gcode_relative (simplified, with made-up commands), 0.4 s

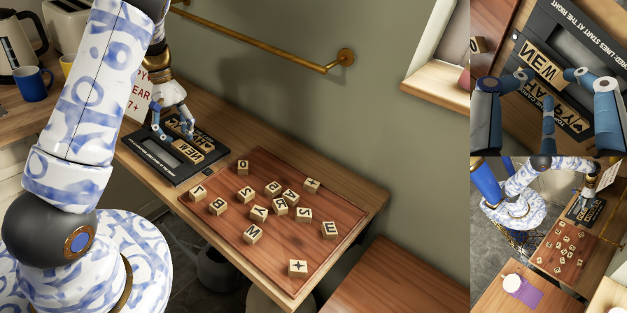R 448 226 67, 3 -32 -95, -10 94 -32, 46, tips 0 -31 146, 27 16 146, -27 16 146. Base. Camera 20 -359 605, 57 51 -65, 69 -72 4

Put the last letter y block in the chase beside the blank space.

G91 G1 X-9.5 Y-75.1 Z10.9 A3.0 B-0.4 C-19.1 S48.0
